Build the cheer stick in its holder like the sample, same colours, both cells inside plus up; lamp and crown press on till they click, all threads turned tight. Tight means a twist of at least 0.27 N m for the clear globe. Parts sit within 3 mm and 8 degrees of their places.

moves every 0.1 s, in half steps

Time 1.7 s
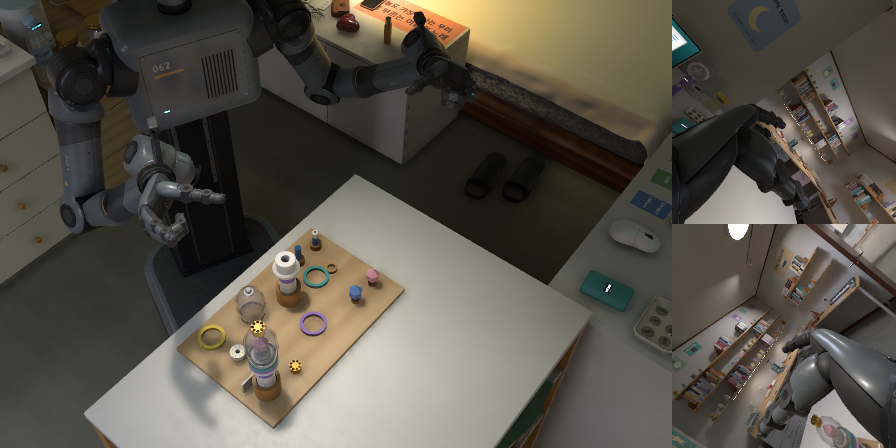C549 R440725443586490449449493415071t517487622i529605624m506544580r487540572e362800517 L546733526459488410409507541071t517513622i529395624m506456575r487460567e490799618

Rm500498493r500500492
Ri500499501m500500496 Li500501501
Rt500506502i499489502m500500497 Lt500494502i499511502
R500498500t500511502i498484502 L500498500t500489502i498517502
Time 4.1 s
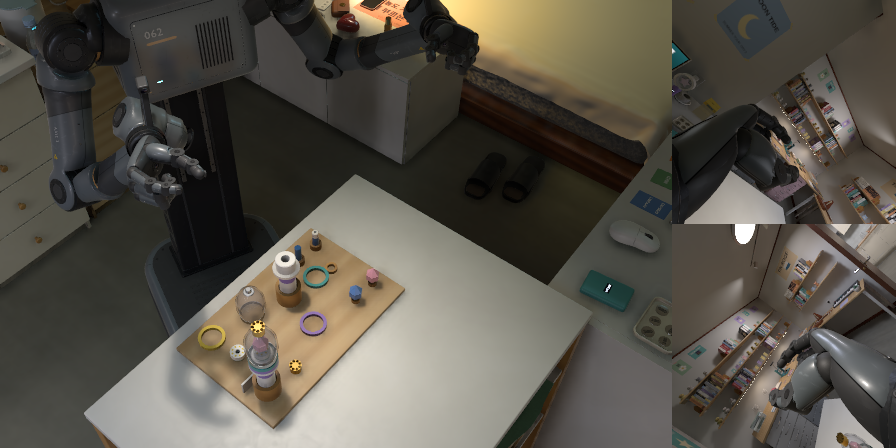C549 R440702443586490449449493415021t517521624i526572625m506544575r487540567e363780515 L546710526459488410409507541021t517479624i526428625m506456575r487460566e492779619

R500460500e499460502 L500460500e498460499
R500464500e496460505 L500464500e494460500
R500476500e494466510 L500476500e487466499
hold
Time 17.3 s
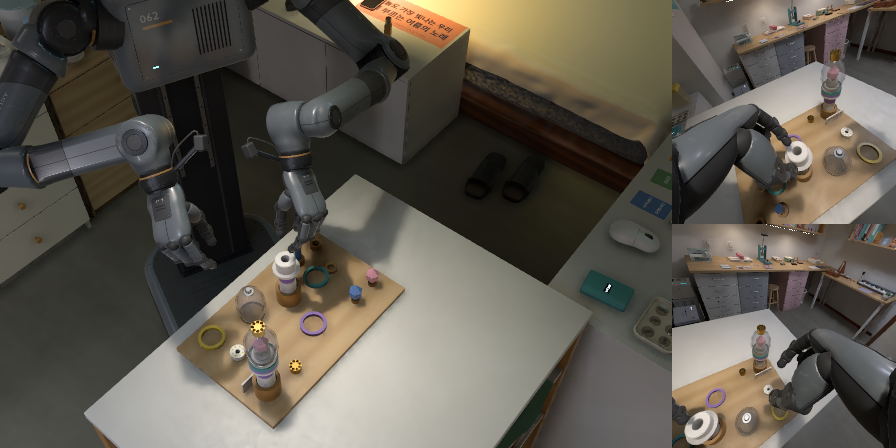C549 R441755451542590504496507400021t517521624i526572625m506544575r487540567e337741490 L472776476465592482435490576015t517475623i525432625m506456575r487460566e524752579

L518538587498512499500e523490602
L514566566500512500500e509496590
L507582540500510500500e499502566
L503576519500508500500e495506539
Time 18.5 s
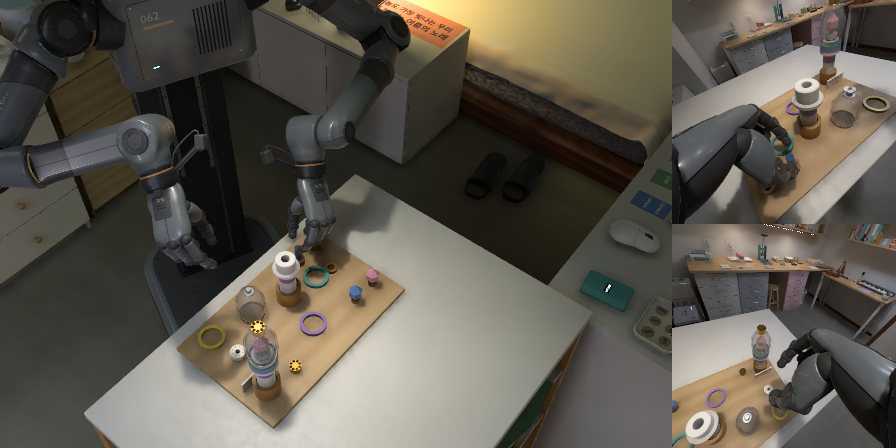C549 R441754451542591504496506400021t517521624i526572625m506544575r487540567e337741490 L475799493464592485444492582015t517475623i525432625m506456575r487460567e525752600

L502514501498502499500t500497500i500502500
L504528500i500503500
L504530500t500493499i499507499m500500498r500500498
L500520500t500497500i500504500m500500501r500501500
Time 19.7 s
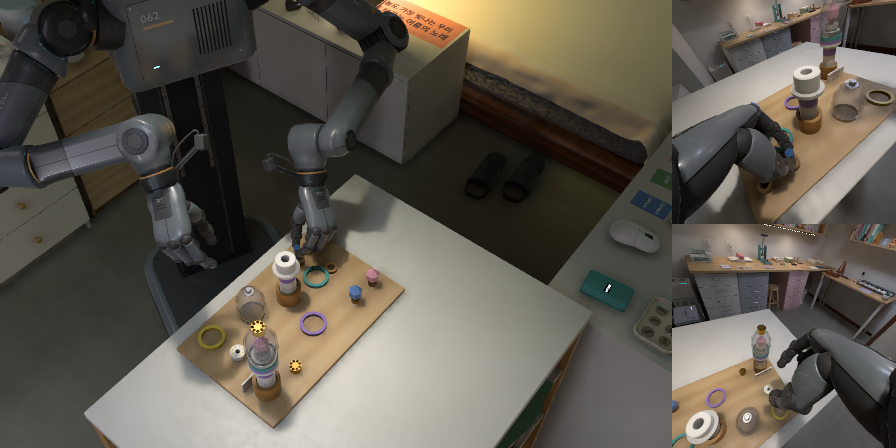C549 R441754451542591504496506400021t517521624i526572625m506544575r487540567e337741490 L476805493464592484444493583002t517468624i524442626m506456575r487460567e524753601

Li499512495m500500497r500500497
R499500502501500498500t500503500i500497500 L500498500i499512495m500500497r500500497
R504502506510504491500 L500492500t503488497m500500497r500500497
R508506512520510482500t500507499i499493499m500500498r500500498e500512511 L500482500499498502500m500500497r500500497
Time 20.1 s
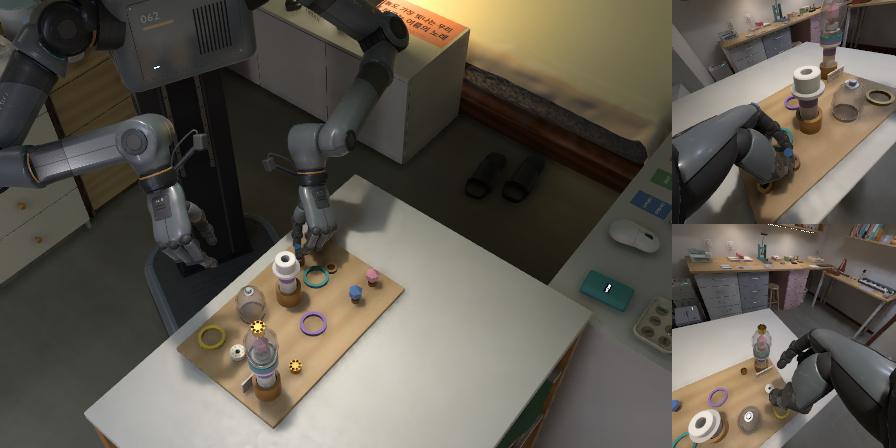C549 R441755452545589506495510401018t517523624i526570625m506544575r487540567e337742491 L476804493464592484444493583000t516466623i524443624m506456570r487460562e524753601

R510508517531516472500t500501500i500498500m500500501r500501500 L501466498500494511500
R511512522540518465500t500505499i499494499m500500499r500500499 L502450496502488522500m500500497r500500497e502496505
R511514522546520463500t500499500i500502500m500500501r500500501 L500444489505480541500e498502506
R509512519546522461500i500502500 L501444483508472555500e493508506
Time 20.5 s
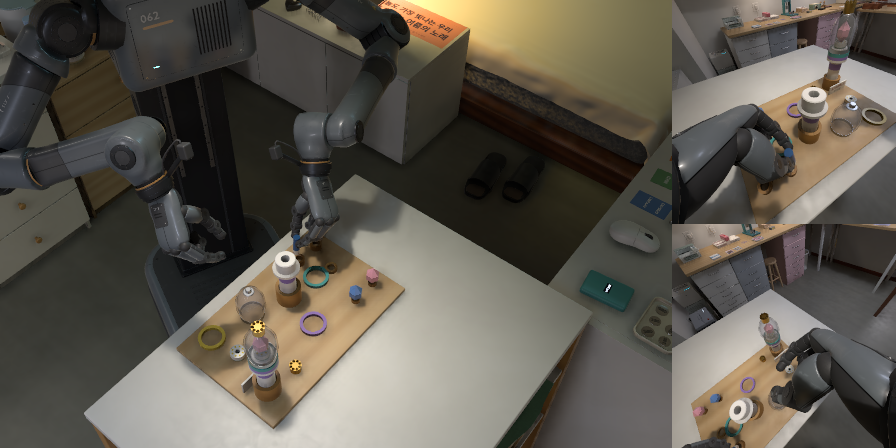C549 R444756456563575520489534407012t517526623i525565625m506544574r487541566e336749497 L476796492455587482440485579001t515466623i524443624m506456567r487460559e524752602

R509512519547522459500t500498501 L499448480507468561500m500500497r500499498
R511514522547522459500 L499456482507466563500
R511514522547522459500 L499458482507466563500
R512514522547522459500 L498460484507466563500t504488496m500499499r500498499e469528513
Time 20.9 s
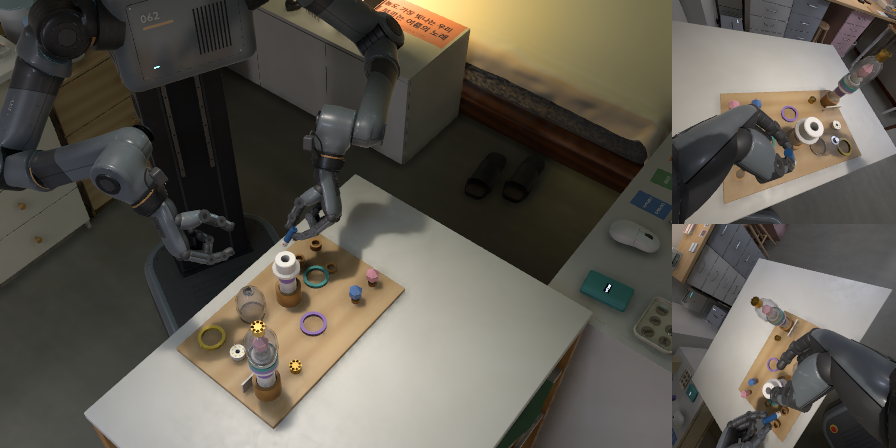C549 R447758460585543529491568427015t517525624i525568625m506544575r487540567e336759509 L475785488426561472438453563001t515466623i524443624m506456564r487459557e521755603

R512514524548522461500 L495462485507466563500e462532513
R514514525546522461500 L493464484508466564500e459534511
R515514526545522460500 L492460484507466563500
R518514525543520464500 L491460485507468563500
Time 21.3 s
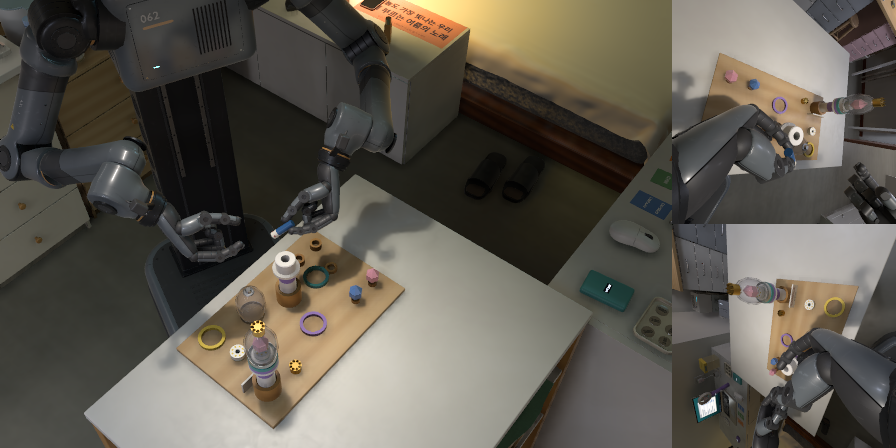C549 R450759465597506523505590456015t517525624i525568625m506544575r487540567e339768525 L473775484414524454454423545001t516466623i524442624m506455564r486457556e512762606

R517510522533516472500 L491458485505470561500
R515506517523512481500 L490458483506470554500
R516504513513506488500 L489464485506476544500
R518502509 L492470488503482534500
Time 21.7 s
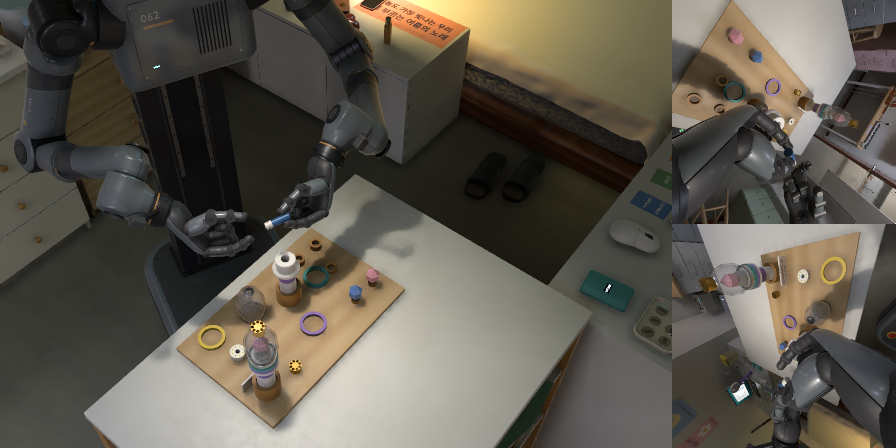C549 R454760469598484511519595476015t517525624i525568625m506544575r487540567e343772535 L472765480423491436482408534001t516466623i524442624m506455564r486457556e504767606

R515500506 L495478491502490522500
R509500504500500500500 L496486494501494513500
R505500504 L497490497500496506500
L498494499500498504500
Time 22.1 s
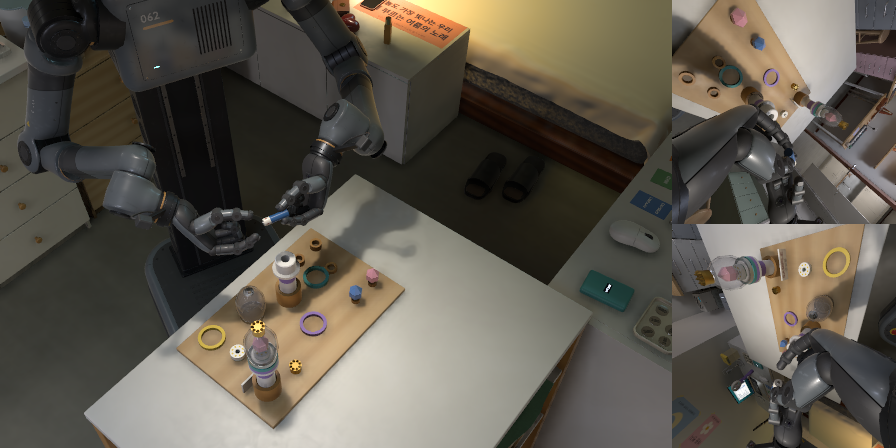C549 R456761470598482511520595477015t517525624i525568625m506544575r487540567e344772535 L471760478431481430494405532001t516466623i524442624m506455564r486457556e502769606

L498496499
Le492504499
hold
hold
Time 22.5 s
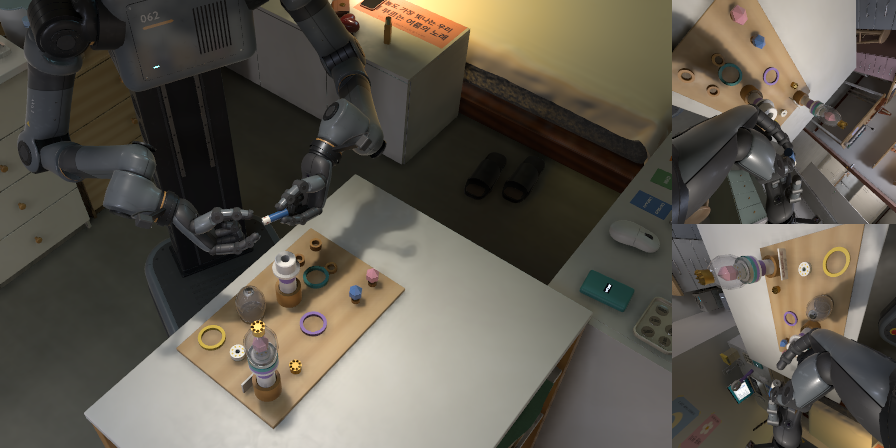C549 R456761470598482511520595477015t517525624i525568625m506544575r487540567e344772535 L471759478431480430495405531001t516466623i524442624m506455564r486457556e501769605

R519500508502500496500t500503500i500498500
R533502516506500492500t500504499
R533502516506500492500t500508498i499494498m500500498r500500498
R523500512t500501500i500500501m500500501r500500501
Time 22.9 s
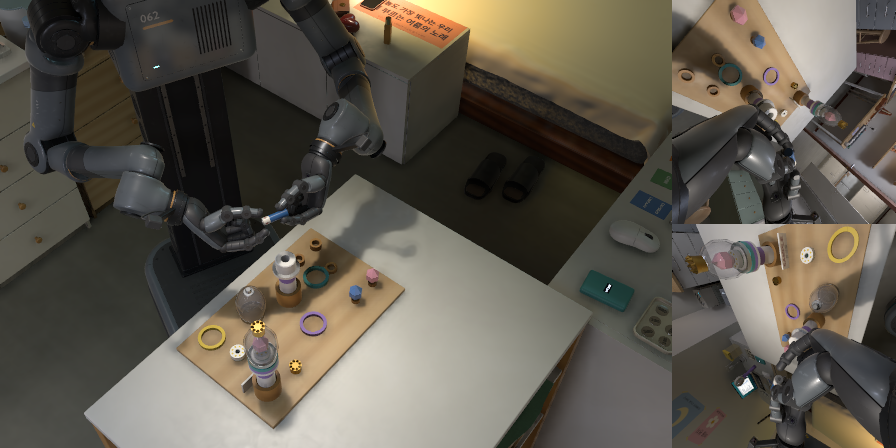C549 R461761473597478510524595480009t517529623i525566624m506544574r487540566e348773536 L471760478431480430495405531001t516466623i524442624m506455564r486457556e501769605

R510498506501500498500t501504499i500497499m500500499r500500499
Rt501507498i500493498m500500497r500500497
Rt500498500i500500501m500500501r500500501
Rt499498501i500502501m500500502r500500502
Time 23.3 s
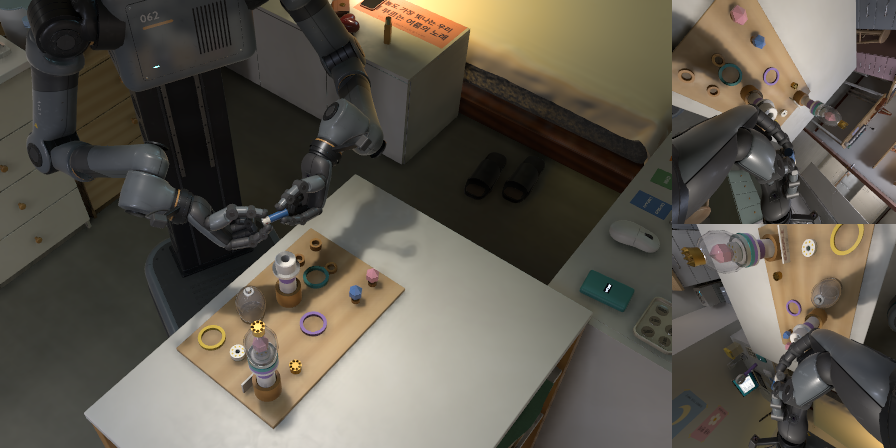C549 R463760473597477510525595480003t517533622i525561624m506544573r487540564e349774536 L471760478431481430495405531001t516466623i524442624m506455564r486457556e501769605

Ri500502501m500500502r500500502
Rt500506499i499494498m500500498r500500498 Lt505488496i499513495
Rt501512497i499489496m500500497r500500497
Rt500503501i500497501m500500501r500500501
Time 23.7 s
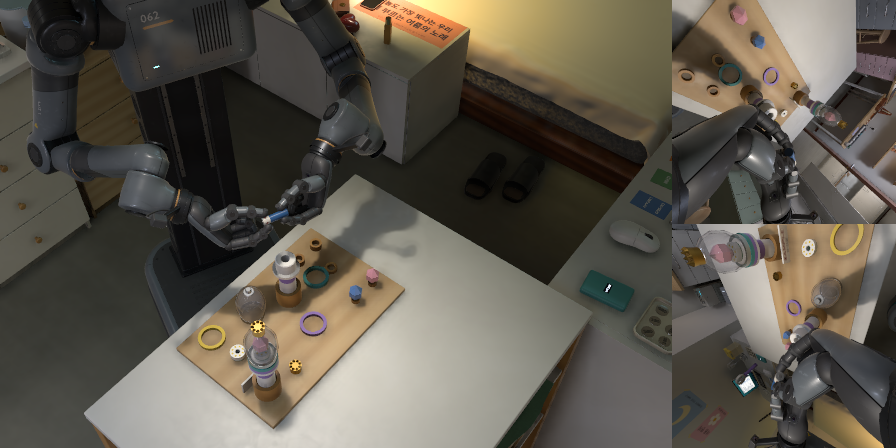C549 R463761473597477510525595480003t517533623i525561624m506544574r487540565e349774536 L471760478431480430495405531001t516466623i524443624m506455564r486457556e501769605

Rt500498501i500502501m500500502r500500502
Rt501503499i500497499m500500501r500500501
Rt501509497i499492497m500500497r500500497
Rt501510496i499491496
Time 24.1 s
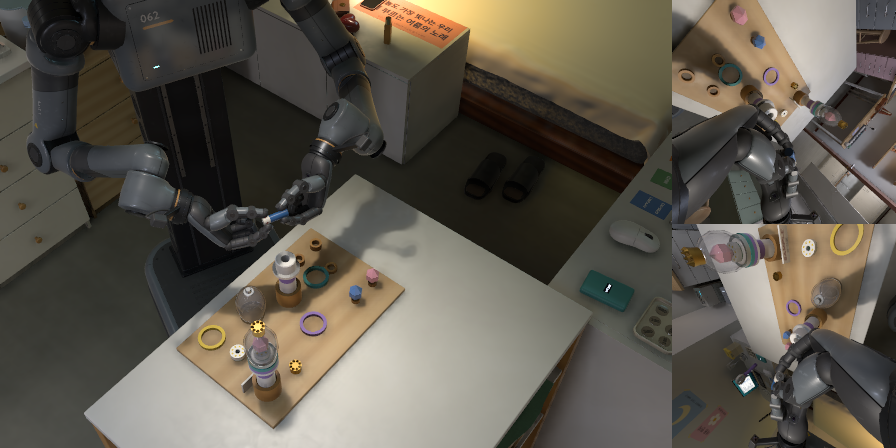C549 R463761473597477510525595480001t517534623i525559624m506544574r487540566e348774536 L471760478431481430495405531001t517466623i524442625m506455564r486457556e501769605

Rt501511497i499490497m500500497r500500497
Rm500500497r500500497
Rt502510497m500500497r500500497
Rt502511497m500500497r500500497
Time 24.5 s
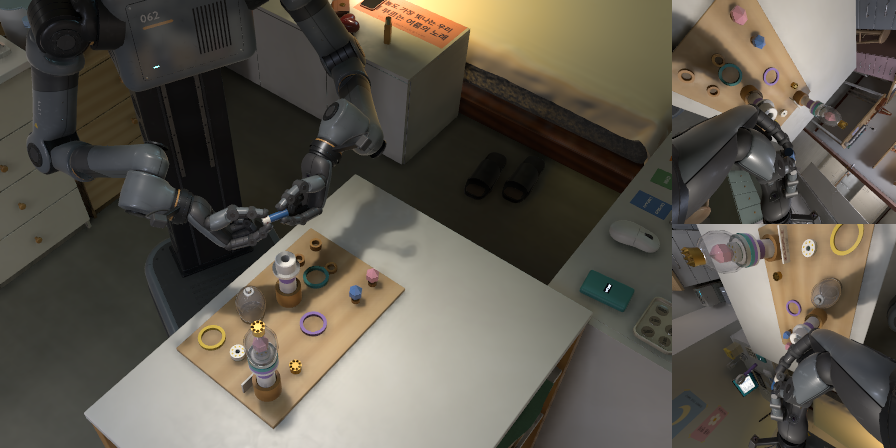C549 R463761473597477510525595480000t516535623i525559624m506544569r487540561e349774536 L471760478431481430495405531001t517466623i524442625m506455564r486457556e501769605

Ri499490496m500500497r500500497 Lt502491498i499510497
Lt501497499i500503499
Rm500500497r500501498 Lt500501500i500499500
hold
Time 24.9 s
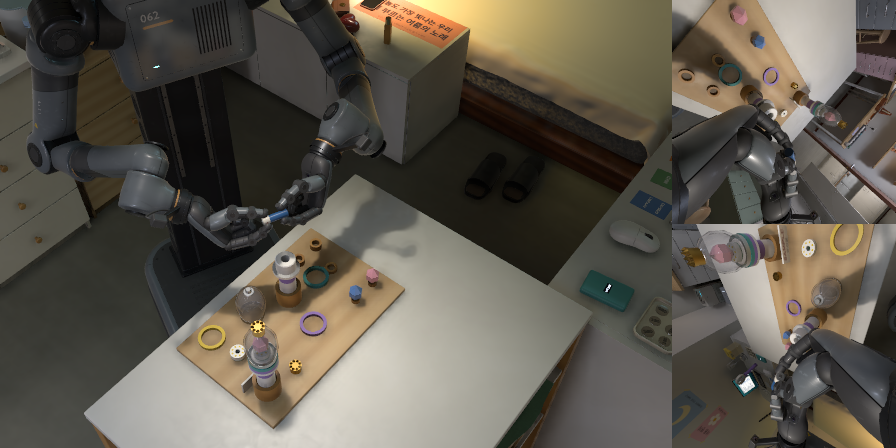C549 R463761473597477510525595480000t516535623i525558624m506544566r487541558e348774536 L471760478431481430495405531003t516467623i525441625m506455564r486457556e501769605

Lt500502500i500498500
Rt503511497m500501498r500501499 Lt500503500i500498500
Lt501506500i501494500m500500502r500501502
Lt501506500i501492499m500501505r500501505
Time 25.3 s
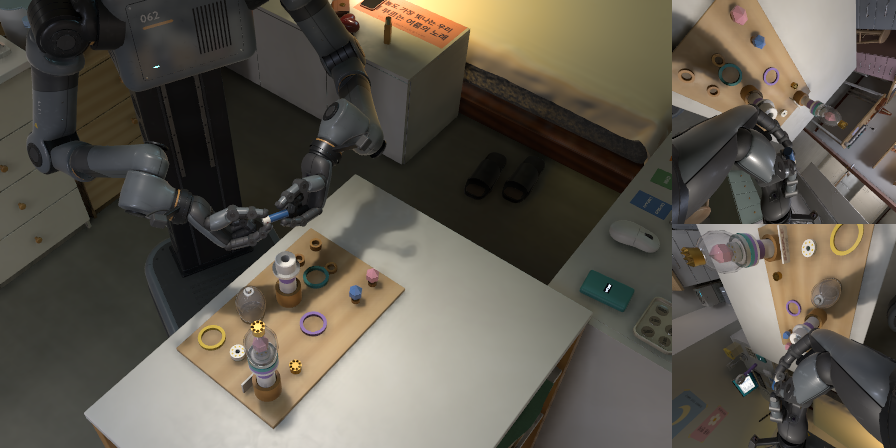C549 R463761473597477510525595480000t515535623i525559624m506545564r487542557e348774536 L471760478431480430495405531008t516471623i525438625m506455564r486457556e501769605

Li500494500m500502507r500501505
Lm500501508r500501505
R498500499497498501500 L504500502r500501505
R486500492493496506500 L515498506m500499504r500501505
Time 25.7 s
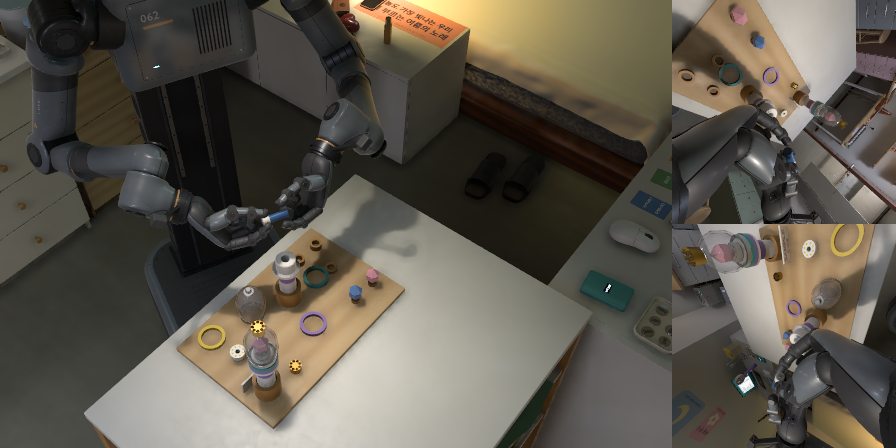C549 R462761473597478512524595479000t515535623i525559624m506545563r487542557e348774536 L472759478431480430495405531014t517475623i525432625m506456573r487459564e501769605

R474502485486494514500 L528498511500500496500t500501501
R483504482474488526500 L540494512503504477500m500500501
R500506485461482538500 L546492508507510457500
R513508490456480545500 L548490498508514443500
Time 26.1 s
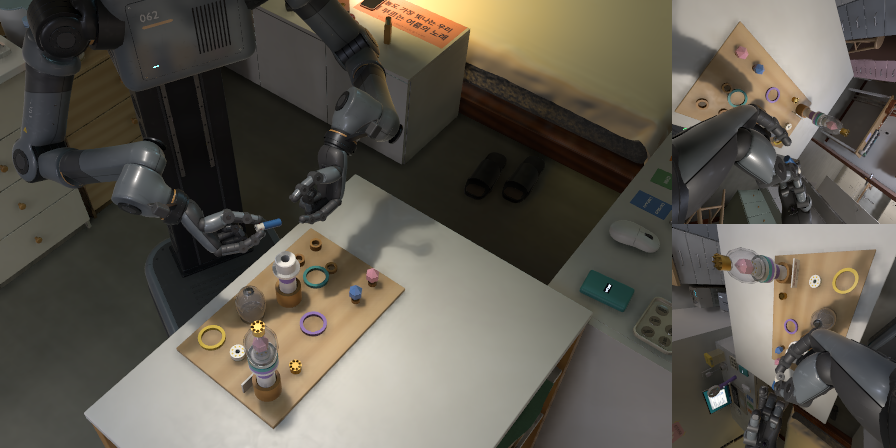C549 R460763470597503523507591459000t515535623i525559624m506545563r487542557e345770526 L480759481426498433476407529015t517476624i525432625m506456575r487459566e508765606

R518506494456480545500 L548492489509516437500
R519502497453480546500 L544490488509516435500e569448453
R518502499453480546500 L538492487509516435500e559448451
R518502499454480544500 L535492488509516435500e552444452
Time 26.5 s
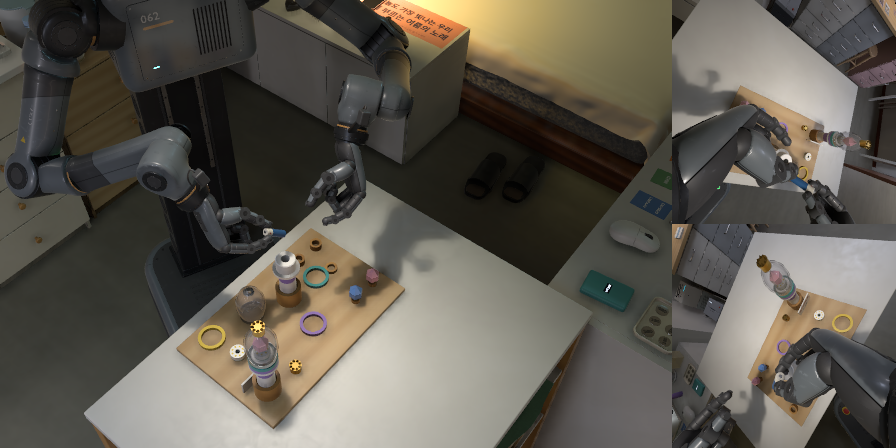C549 R464765470585544529488571430000t515535623i525559624m506545563r487542557e348765509 L489759478427539444439427529015t517476624i525432625m506456575r487459566e523754597

R522502500454480544500t504511497r500501499 L536490487509516435500e546440450
R521504502454480544500 L533492488511516435500e539444451
R523504503453480546500 L533494488509516435500e532446453
R523506503456480545500 L533494488509516437500e526452459
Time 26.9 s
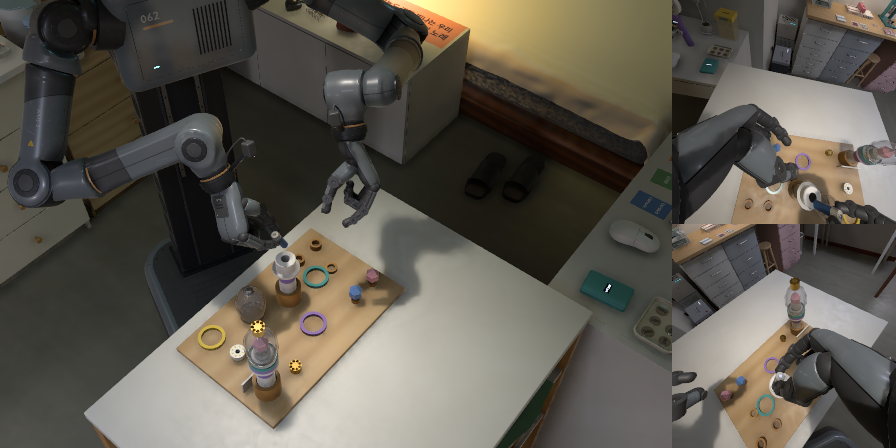C549 R467767470561577518482536409000t516535623i525559624m506545563r486543556e357756494 L497759476449573455414461534015t517476624i525432625m506456575r487459566e532742587

R520508504460482540500 L531494487509514441500
R516510504467486532500 L528496490508510454500
R513510505475488524500 L523498492505508466500
R507508503484492517500 L517500496504506476500
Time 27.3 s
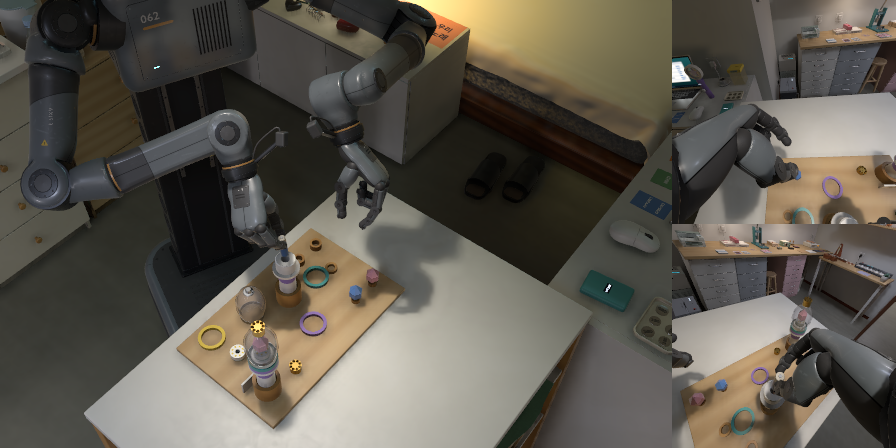C549 R470770470542591505485512402000t516535623i525559624m506545563r486543556e366750487 L503759474470588462409486539015t517476624i525432625m506456575r487459566e535734580

R504508502492496510500 L510500496502504484500
R502508501496498505500 L506498496502502490500
R500508500 L503500499500502494500
L502500501
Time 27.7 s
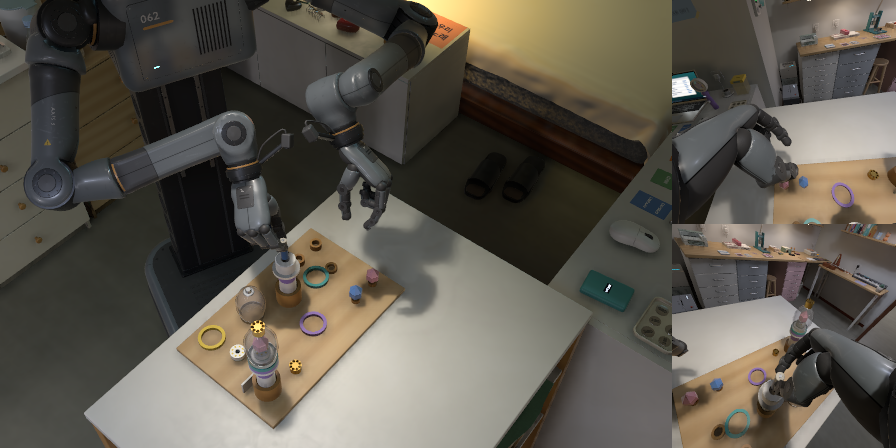C549 R470772470538593502487507401000t516535623i525559624m506545563r486543556e368750487 L505759474478591464409494541015t517476624i525432625m506456575r487459566e536732579

R499502502
hold
hold
R500500500
R502504501504500502500
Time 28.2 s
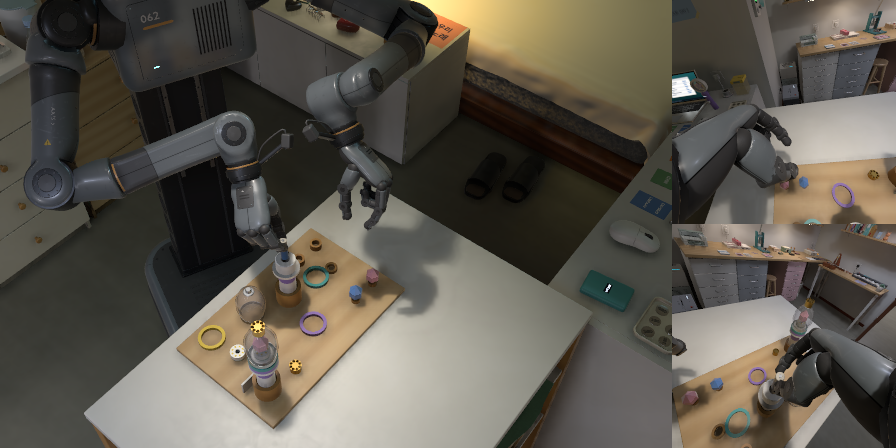C549 R470772470538593502487508401000t516535623i525559624m506545563r486543556e368750487 L505759474478590464409494541015t517476624i525432625m506456575r487459566e536732579

R502506501506500500500e502496496
R502506501
R500506500502500501500
R500508500
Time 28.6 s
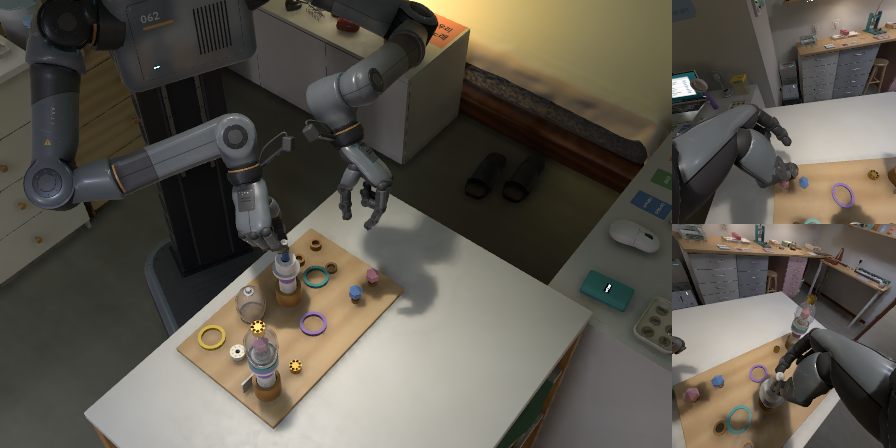C549 R470773470537593505487511401000t516535623i525559624m506545563r486543556e368750486 L505759474478590464409494541015t517476624i525432625m506456575r487459566e536732579

R500510500
R500510500
R500510500
R499512502
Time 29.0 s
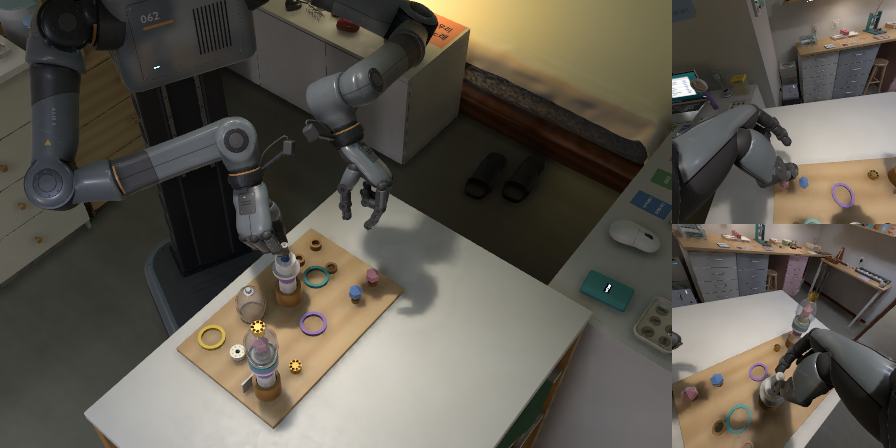C549 R471775470537593505487511401000t516535623i525559624m506545563r486543556e368750487 L505759474478590464409494541015t517476624i525432625m506456575r487459566e536732579

R499512502
R500512500
R500512500
R500510500
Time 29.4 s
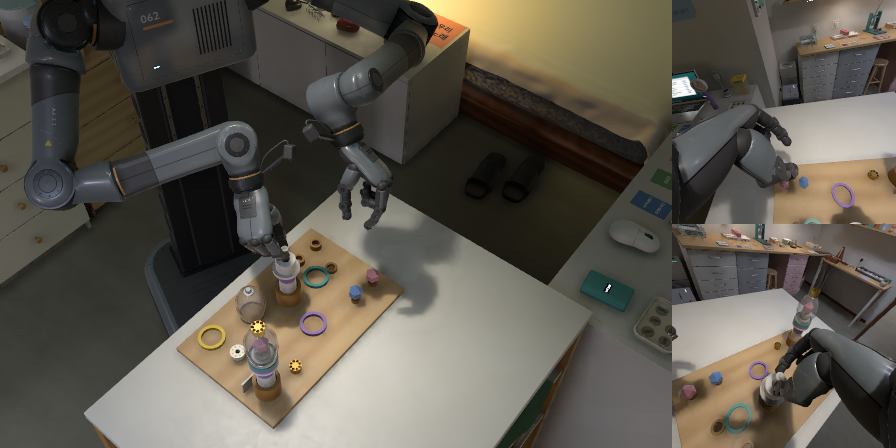C549 R470778470537593505487511401000t516535623i525559624m506545563r486543556e367751488 L505759474478590464409494541015t517476624i525432625m506456575r487459566e536732579

R500510500
R500510500
R498510499
R498506499
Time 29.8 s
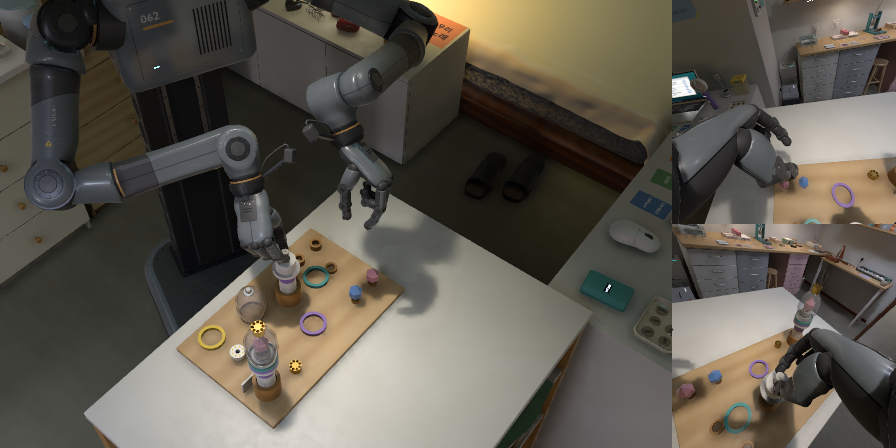C549 R471780470537593505487511401000t516535623i525559624m506545563r486543556e367752488 L505759474478590464409494541015t517476624i525432625m506456575r487459566e536732579

hold
hold
Rt502506498i499495498
Rt501500500i500499500
Rt500499500i500501500
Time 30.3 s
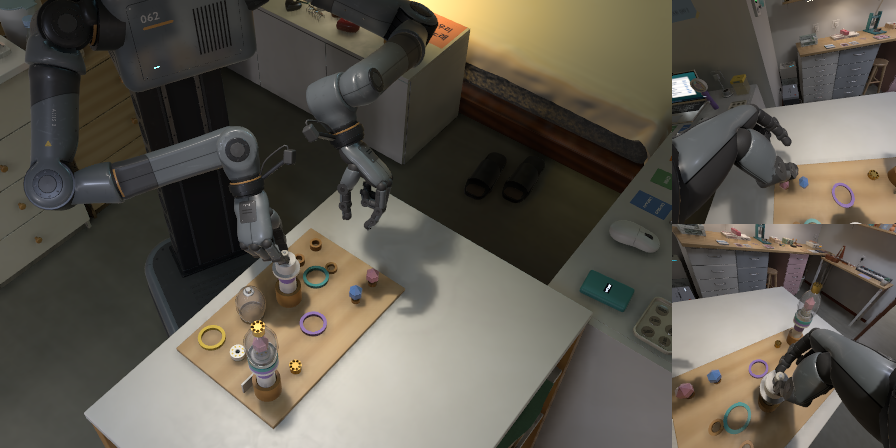C549 R470781470537593505487511401001t516534623i525560624m506545563r486543556e367752488 L505759474478590464409494541015t517476624i525432625m506456575r487459566e536732579

Rt500498500i500501500
Rt500498500i500502500
Rt500497500i500503500
Rt500494500i500506500m500499504r500498504
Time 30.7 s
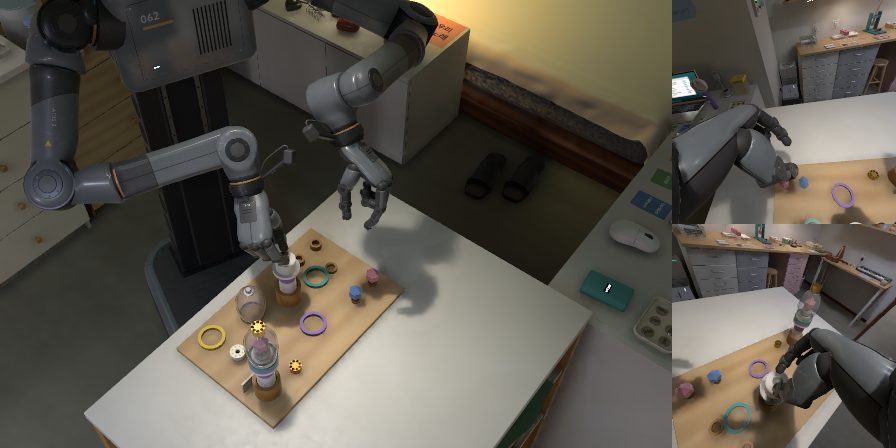C549 R470781470537593505487511401005t516532623i525562624m506545563r486543556e367752488 L505759474478590464409494541015t517476624i525432625m506456575r487459566e536732579

Ri500504500m500500506r500497506
Ri500503500m500500506r500498507
Rt501498500m500500506r500499506
R500494500m500500505r500500505
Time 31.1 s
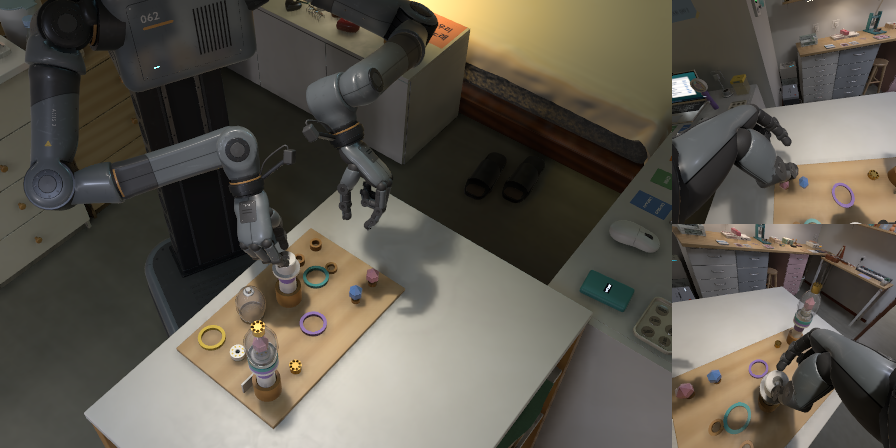C549 R470781470537593505487511401012t516527623i525566624m506545569r487540563e367752488 L505759474478590464409494541015t517476624i525432625m506456575r487459566e536732579

R500482500i500501501m500499504
R486478488498502499500m500500503 L495508491501504498500t500505500i501495500
R459486464498504499500e458488496 L488524478501510498500t500510500i501490500
R433502442497508497500m500500501e431484500 L477544460502520496500t500515500i502485500
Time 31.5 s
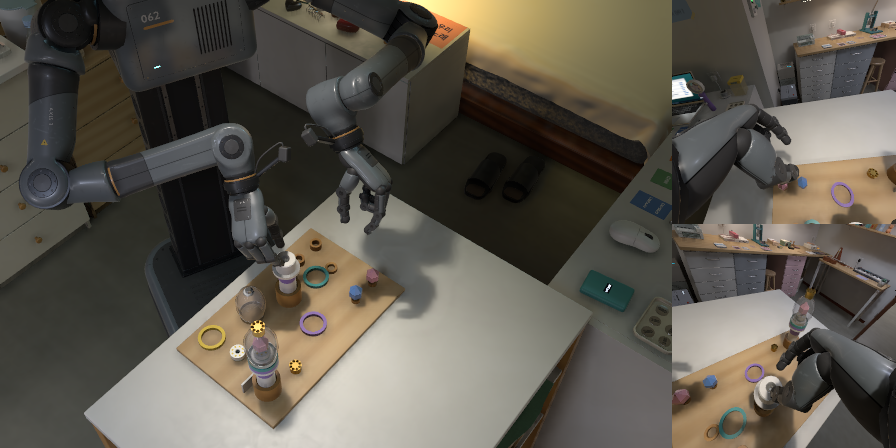C549 R467777467537593504485510402013t517526623i525567625m506544575r487540566e363750487 L504762472477591465410494544022t517480624i526427625m506456575r487459566e535733578

R420516431496510494500e419486508 L467562443505532493500t500513500i501487500
R416522425495512496500e419486514 L462574435506542492500
R419524428495512496500e426484517 L460582434504550491500
R430522439497510497500 L460588440504554491500
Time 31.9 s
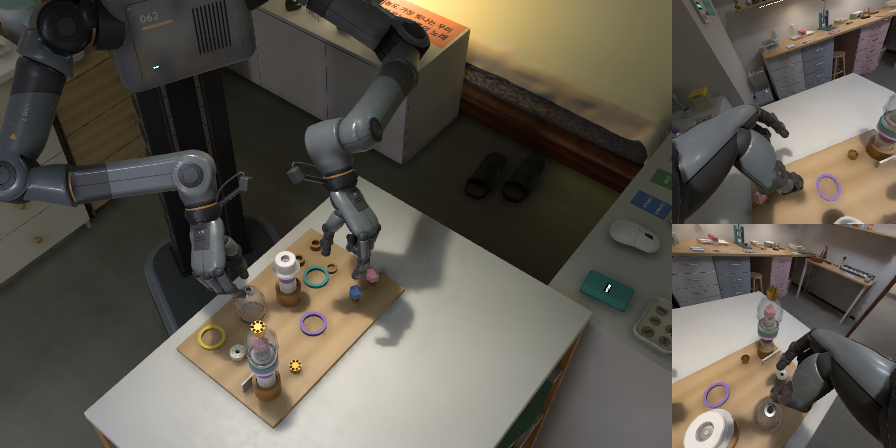C549 R452781453540592498478508403013t517526623i525567625m506544575r487540567e346747490 L497774461474593474423497564040t517492624i527415625m506456575r487459566e531737569

R447516455497506497500 L458594450504556491500
R464510468496504498500 L458596465504554491500e470524468
R475508477 L461594489504546491500
R485506485500502500500 L468582504503536493500
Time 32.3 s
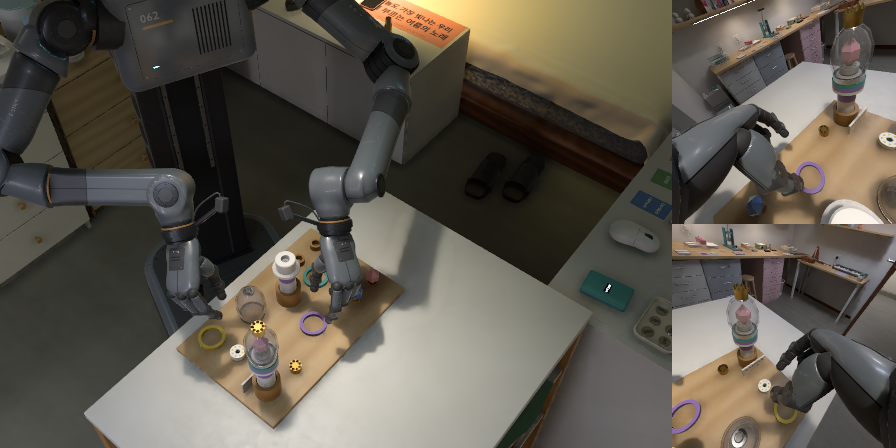C549 R441784444542591495475506403013t517526623i525567625m506544575r487540567e339745492 L488794452473596488454498589041t517493624i527415625m506456575r487459566e525742562

R490504492 L477564508502526496500
R495500496 L486544507501516498500
L493532506501510498500
L497522503
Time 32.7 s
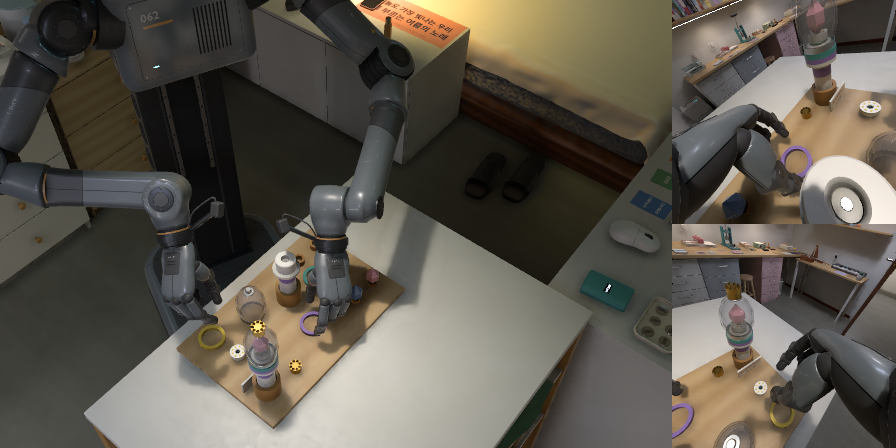C549 R440785442542591495474507404013t517526623i525567625m506544575r487540567e338745493 L483808453475597494471498596041t517493624i527415625m506456575r487459566e523744561

L497516501
L500508500
hold
L500500500
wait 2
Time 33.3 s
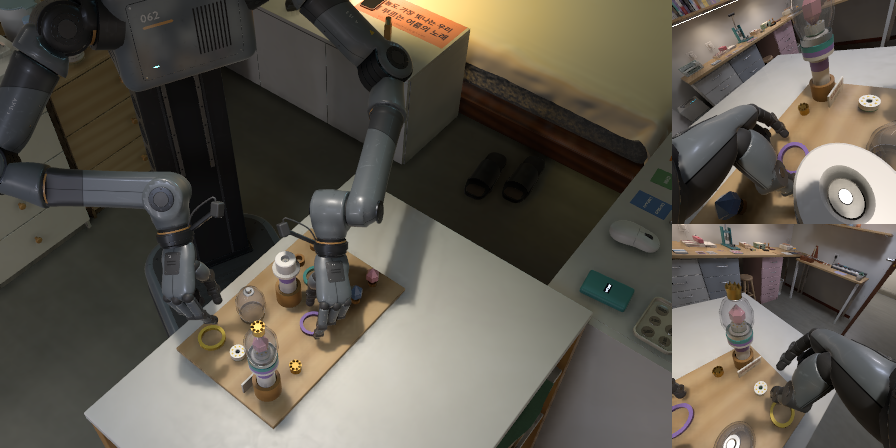C549 R440785442542591495474506404013t517526623i525567625m506544575r487540567e338745493 L483810453475597494471498596041t517493624i527415625m506456575r487459566e522744561

L498508499499502502500i500501500
L496518498t500495500i500506500m500500499r500500499
L497520501t500500499i500501500m500500501r500501500
L500514500498500499500t500495500i500505500m500500499r500500499
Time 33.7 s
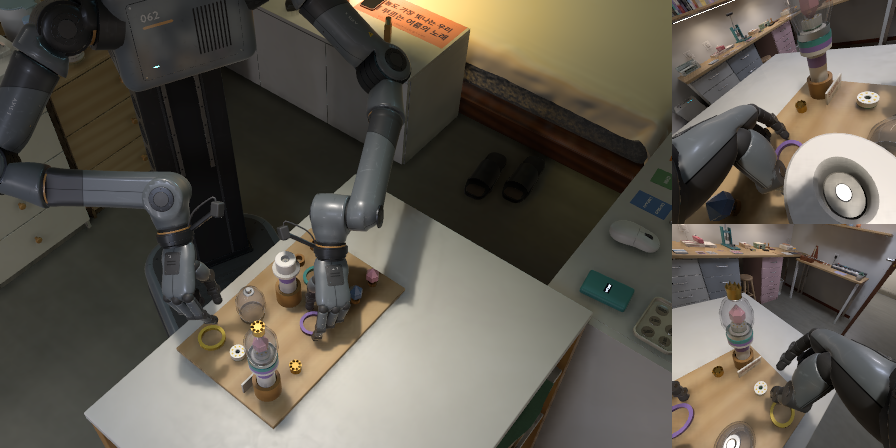C549 R440785442542591495474506404013t517526623i525567625m506544575r487540567e338745493 L482813453474596495472498596037t517490624i527418625m506456574r487459566e521745561

Lt500501500i500498500m500500501r500500501
hold
hold
Lt499501500
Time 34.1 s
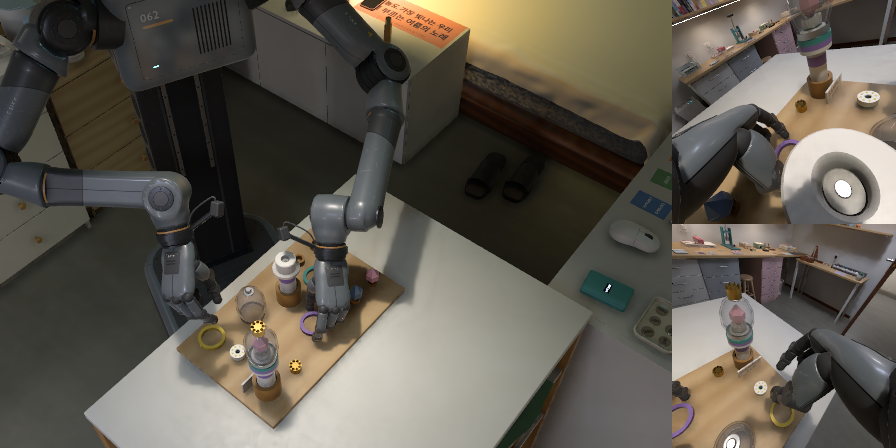C549 R440784442542591495474506404013t517526623i525567625m506544575r487540567e338745493 L482813453474596494472499596038t517491624i527417625m506456575r487459567e521745561

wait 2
Lt500499500i500503500
Lt500496500i500505500
hold
Li500505500
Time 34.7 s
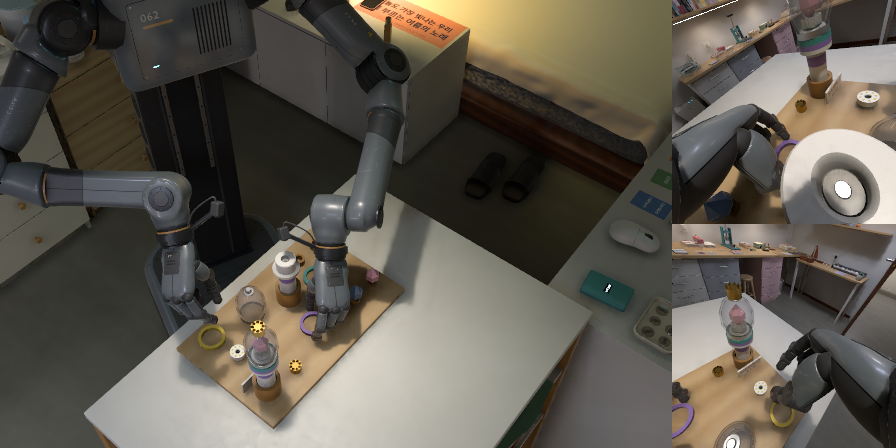C549 R440784442542591495474506404013t517526623i525567625m506544575r487540567e338745493 L482813453474596494472498596036t517491624i527420625m506456575r487459567e521745561

Li500505500
L502504501i500505500
Lt500501500i500505500
Lt500498500i500503500m500500499
Lt500497500i500503499m500500497r500500498
